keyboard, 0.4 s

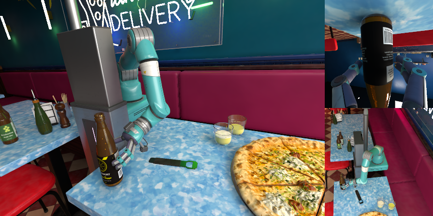R -181 296 417, -65 38 -66, 71 0 -70, 69, tips 0 -43 122, 10 41 123, -10 40 123. Camera 381, -3 34 94, 100 8 0

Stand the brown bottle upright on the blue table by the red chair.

> d7 r4 w8 z24 thumb 0 -12 0 index 0 13 0 middle 0 13 0
